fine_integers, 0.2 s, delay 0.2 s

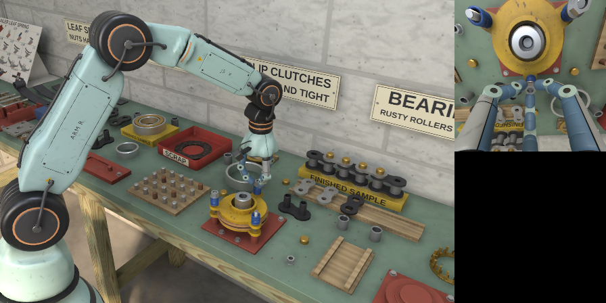R 444 -225 110, 0 -1 -100, 56 83 -1, 17, tips 0 -15 147, 14 8 146, -15 8 146. Base. Camera -337 -685 707, 71 51 -49, 59 -81 0
44396,-22500,11035,9196,30025,-104,1652,0,-1518,14696,1415,836,14634,-1504,828,14617,0,0,0

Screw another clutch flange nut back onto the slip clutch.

44394,-22507,10985,17291,26166,-47,1123,0,-1244,14500,1084,596,14490,-956,578,14486,2,-2,1
